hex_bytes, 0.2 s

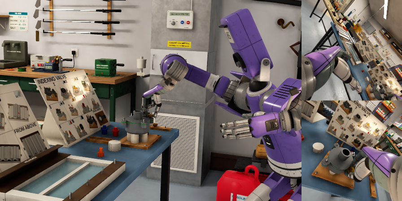R 13 374 1673, -1 100 -1, -90 0 44, 8, tips 10 31 123, 17 62 125, 6 45 63, -10 43 56. L 276 292 1249, -67 18 72, 70 -17 70, 96, tips 15 12 123, 21 -106 124, 4 -106 125, -13 -107 122. Base. Camera 1373, 1 18 98, 100 -3 0

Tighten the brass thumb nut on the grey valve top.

7FD80080A8107F68C5FFF8127FF801800800800800800800800800800800800800800800800000800800800800800800800800800800800800800800800
